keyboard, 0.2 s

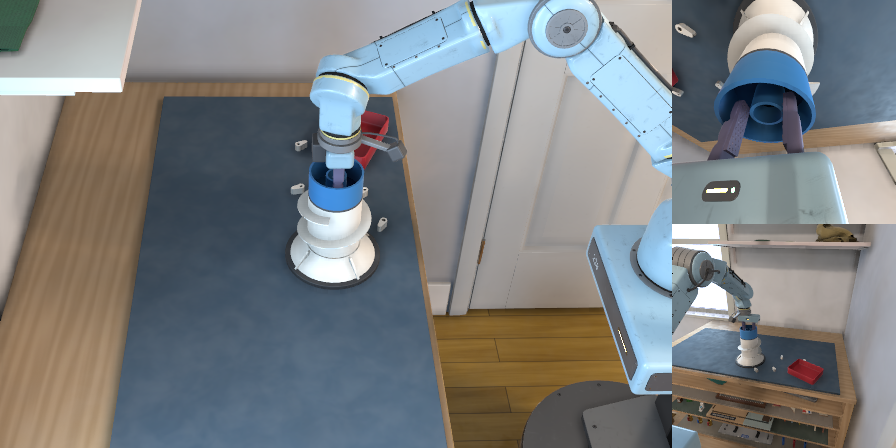R 39 965 1109, 0 100 0, 5 0 -100, 41. Base. Camera 1158, 3 69 72, 100 -4 0

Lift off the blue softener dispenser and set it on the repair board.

> s1 x40
